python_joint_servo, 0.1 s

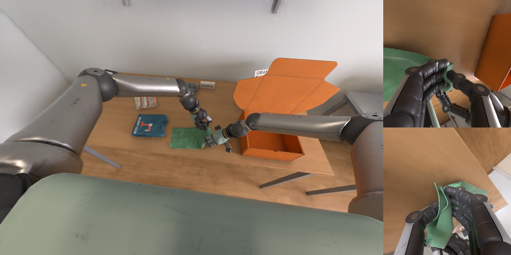R joints 75 38 -114 100 -29 -3 12, 482 -48 875, 7 53 -85, -68 65 34, 0, tips 0 -6 143, 23 5 145, 0 11 147, -23 5 145. L joints 81 21 -108 81 -43 8 -118, 561 -23 926, 0 -47 -88, 1 -88 47, 1, tips 0 8 143, 23 -6 145, 0 -11 146, -23 -6 145. Torso joints 860. Base. Head 7 57. Camera 126 8 1572, 53 7 -84, 13 -99 0
right.servo_j([1.306, 0.667, -1.984, 1.744, -0.512, -0.056, 0.211])
right.gripper.move(0.000)
right.move_thumb(0.000, -0.006, 0.143)
right.move_index(0.023, 0.005, 0.145)
right.move_middle(0.000, 0.011, 0.147)
right.move_ring(-0.023, 0.005, 0.145)
left.servo_j([1.412, 0.370, -1.880, 1.420, -0.758, 0.144, -2.061])
left.gripper.move(0.001)
left.move_thumb(0.000, 0.008, 0.143)
left.move_index(0.023, -0.006, 0.145)
left.move_middle(0.000, -0.011, 0.146)
left.move_ring(-0.023, -0.006, 0.145)
torso.move(0.860)
base.move(0.000, 0.000, 0.000)
head.move(0.129, 0.999)

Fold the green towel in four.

right.servo_j([1.314, 0.656, -1.957, 1.787, -0.565, -0.131, 0.349])
right.move_thumb(0.000, -0.002, 0.141)
right.move_index(0.023, 0.004, 0.145)
right.move_middle(0.000, 0.004, 0.145)
right.move_ring(-0.023, 0.005, 0.144)
left.servo_j([1.431, 0.349, -1.892, 1.410, -0.798, 0.128, -2.039])
left.gripper.move(0.000)
left.move_thumb(0.000, 0.003, 0.141)
left.move_middle(0.000, -0.006, 0.145)
left.move_ring(-0.023, -0.005, 0.144)
head.move(0.130, 0.998)
